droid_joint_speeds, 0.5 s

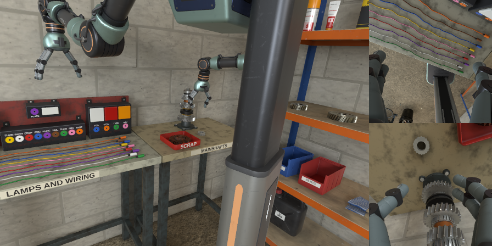R joints -14 45 100 38 -75 -49, 393 -464 168, 15 -7 -99, 54 84 2, 67, tips 0 -43 145, 12 41 146, -12 41 147. L joints 42 -7 73 -5 -115 92, 607 186 340, 0 0 -100, 0 -100 0, 126, tips 0 75 145, 12 -74 147, -12 -74 147. Torso joints 918. Base. Camera -283 598 449, 56 -77 -30, -80 -60 6

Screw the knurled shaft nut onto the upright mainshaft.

[0.18, -0.38, -0.67, -0.15, 0.13, -0.40, 0.54, 0.000, 0.001, -0.001, 0.000, 0.001, 0.000, 0.000, 0.001, 0.000, 0.00, 0.00, 0.00, 0.00, 0.00, 0.00, 0.00, 0.000, 0.000, 0.000, 0.000, 0.000, 0.000, 0.000, 0.000, 0.000, 0.000, 0.000, 0.000, 0.000]
